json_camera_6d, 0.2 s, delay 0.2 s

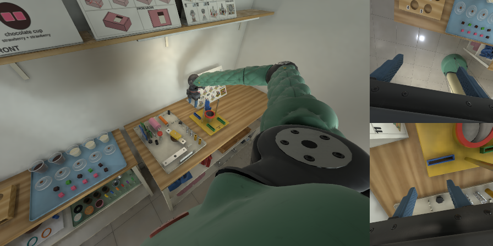R 65 -157 1064, 0 68 74, 61 58 -54, 62. L -848 172 157, 0 68 73, 79 -45 42, 110. Base. Head -38 47. Camera 830, 0 -68 -73
{"right": {"position": [0.065, -0.157, 1.064], "rotation": [0.789, -0.452, 0.415, 0.614, 0.580, -0.535], "gripper": 0.062}, "left": {"position": [-0.848, 0.172, 0.157], "rotation": [-0.609, -0.583, 0.538, 0.793, -0.445, 0.416], "gripper": 0.110}, "base": [0.000, 0.000, 0.000], "head": [-0.656, 0.819]}

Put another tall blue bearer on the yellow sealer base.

{"right": {"position": [-0.023, -0.120, 1.031], "rotation": [0.784, -0.457, 0.420, 0.620, 0.576, -0.532], "gripper": 0.062}, "left": {"position": [-0.848, 0.173, 0.157], "rotation": [-0.609, -0.583, 0.537, 0.793, -0.445, 0.416], "gripper": 0.110}, "base": [0.000, 0.000, 0.000], "head": [-0.654, 0.818]}
